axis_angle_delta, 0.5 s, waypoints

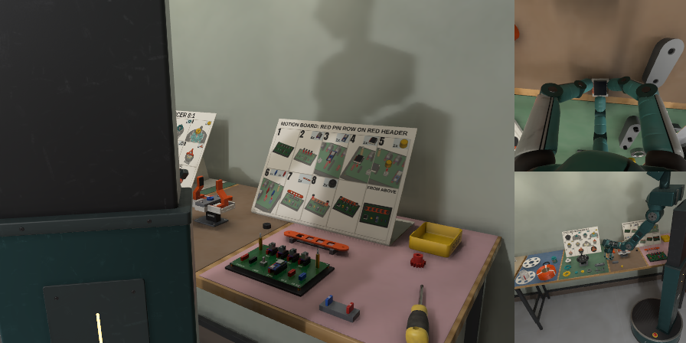R 556 -10 14, 1 0 -100, -36 93 0, 24, tips 0 -21 151, 19 11 151, -15 9 150. Base. Camera -640 -135 414, 96 -13 -24, -14 -99 -2

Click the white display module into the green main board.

position: 0.0 0.0 0.2; rotation: 0.03 -1.00 -0.05 0.9; gripper: 0.9; thumb: 0.0 0.7 -0.2; index: -0.8 -0.5 -0.3; middle: 0.2 -0.1 -0.2
base: 0.0 0.0 0.0
